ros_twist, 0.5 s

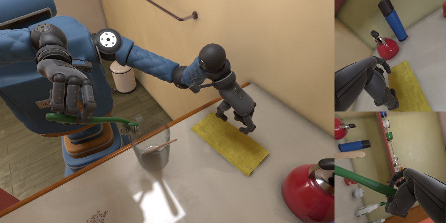R 601 114 306, 74 -32 -59, 66 52 54, 8, tips 15 29 107, 25 62 108, 6 45 63, -13 42 57. L 590 517 87, 2 1 -100, -87 -49 -2, 28, tips 17 -16 107, 27 -77 109, 6 -44 75, -13 -40 66. Camera 897 199 602, -64 22 -74, 38 92 -5

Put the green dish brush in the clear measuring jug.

right_twist: {linear: {x: -0.036, y: 0.157, z: 0.057}, angular: {x: -0.35, y: -0.42, z: 0.70}}
right_gripper: {position: 0.000}
right_thumb: {thumb_x: 0.004, thumb_y: 0.000, thumb_z: -0.001}
right_index: {index_x: 0.000, index_y: 0.000, index_z: 0.000}
right_middle: {middle_x: 0.000, middle_y: 0.000, middle_z: 0.000}
right_ring: {ring_x: 0.000, ring_y: 0.003, ring_z: -0.003}
left_twist: {linear: {x: 0.000, y: 0.000, z: 0.000}, angular: {x: 0.00, y: 0.00, z: 0.00}}
left_gripper: {position: 0.028}
left_thumb: {thumb_x: 0.000, thumb_y: 0.000, thumb_z: 0.000}
left_index: {index_x: 0.000, index_y: 0.000, index_z: 0.000}
left_middle: {middle_x: 0.000, middle_y: 0.000, middle_z: 0.000}
left_ring: {ring_x: 0.000, ring_y: 0.000, ring_z: 0.000}
